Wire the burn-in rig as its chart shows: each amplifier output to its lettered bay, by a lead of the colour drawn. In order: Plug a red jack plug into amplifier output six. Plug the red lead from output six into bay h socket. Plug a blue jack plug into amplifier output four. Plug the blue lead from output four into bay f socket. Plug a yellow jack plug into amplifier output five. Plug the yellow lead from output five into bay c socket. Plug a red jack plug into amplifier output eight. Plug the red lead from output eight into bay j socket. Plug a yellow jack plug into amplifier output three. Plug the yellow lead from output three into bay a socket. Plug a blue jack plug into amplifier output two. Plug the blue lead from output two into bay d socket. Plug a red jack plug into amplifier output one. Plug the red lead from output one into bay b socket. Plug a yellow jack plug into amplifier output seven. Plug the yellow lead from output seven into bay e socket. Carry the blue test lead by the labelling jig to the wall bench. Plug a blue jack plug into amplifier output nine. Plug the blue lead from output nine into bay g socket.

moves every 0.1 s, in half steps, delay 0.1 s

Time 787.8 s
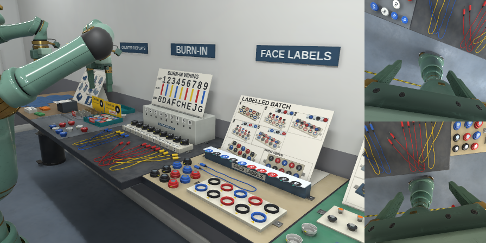C516 R422546537499600500575501434110e442501467 L346541586500600500575500433110e277498601

hold
R499494498 L499494498
R497484497e496484498 L497484497e495478491
R497470497e493470495 L497470497e494458487
R497458497502500499500e490458495 L497456497502500499500e494448484
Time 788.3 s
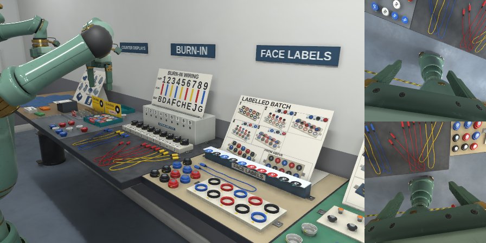C516 R422541536499600500575501434110e441497467 L346536586500600500575500433110e276493599

R497450497e488452495 L497450497e496446483
R499448498e486452496 L499450498e497448484
R500450500e487454498 L500452500e498450486
R500458500e490458498 L500458500e498454489
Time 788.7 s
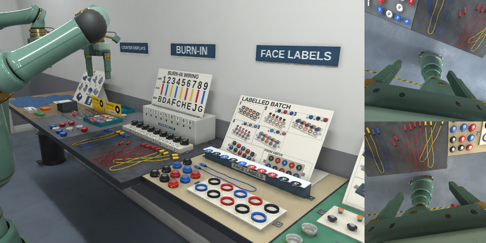C516 R422531536500600501575501434110e438487466 L346526586500600501575500433110e275481596

R500460500e490458498 L500460500e499456490
R500462500e490460498 L500460500e498458491
R500462500e493462498 L499462498e498458491
R500460500e493460498 L499460498e498456491
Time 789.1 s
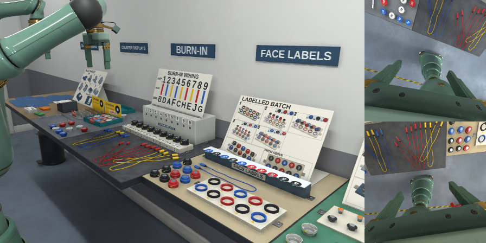C516 R422521536500600501575501434110e436478465 L346516586500600500575500433110e275471593

R500460500e492456499 L500460500e501456492
R499462498e492458499 L500460500e501456492
R500462500e493460498 L500462500e501458492
R503466500e494462500 L501468502e500460494
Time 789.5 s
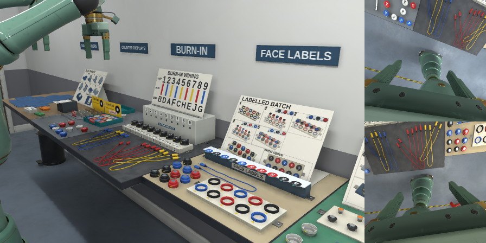C516 R422513536500600501575501434110e434468465 L346508586500600501575500433110e275462591

R502478499e497470500 L501478502e500468497
R500492500498500501500 Le502482499
hold
hold
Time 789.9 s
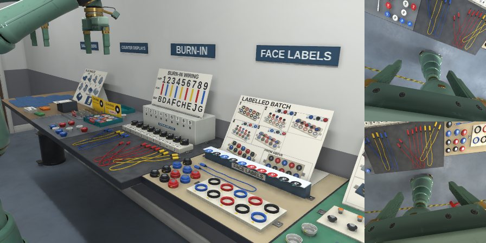C516 R422512537499600500575501434110e434464465 L346506586500600501575500433110e275457591

hold
L499496498500500500500
hold
B502499496
